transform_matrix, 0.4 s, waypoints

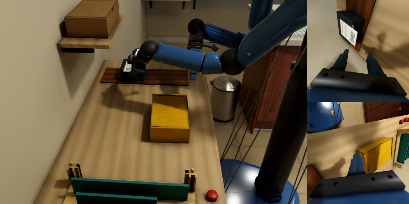R 376 -58 128, 9 53 -85, 14 83 53, 0. L 648 -145 144, 33 -66 -67, 10 74 -67, 56. Base. Camera 632 1013 755, -6 -82 -57, -100 7 0
right matrix: -0.985 0.143 0.093 0.376 0.170 0.834 0.525 -0.058 -0.002 0.533 -0.846 0.128; gripper: 0.000
left matrix: -0.937 0.102 0.334 0.648 -0.154 0.737 -0.658 -0.145 -0.313 -0.668 -0.675 0.144; gripper: 0.056
base: 0.000 0.000 0.000

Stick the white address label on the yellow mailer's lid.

right matrix: -0.993 0.105 0.054 0.371 0.119 0.875 0.469 -0.060 0.002 0.472 -0.881 0.129
left matrix: -0.924 0.100 0.368 0.653 -0.197 0.700 -0.687 -0.189 -0.326 -0.707 -0.627 0.113
